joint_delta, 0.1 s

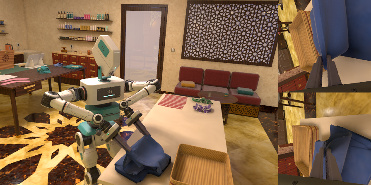R joints 110 48 -123 107 -119 24 -35, 608 -130 169, 64 45 -63, -59 -24 -77, 7. L joints 107 11 -112 112 55 -94 36, 524 78 170, 72 28 -64, -59 -24 -77, 12. Torso joints 346. Base. Camera 1451 -737 857, -75 59 -30, 61 79 5

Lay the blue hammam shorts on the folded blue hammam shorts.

R453542527541398512552499 L480471488513486474542496 B500500500
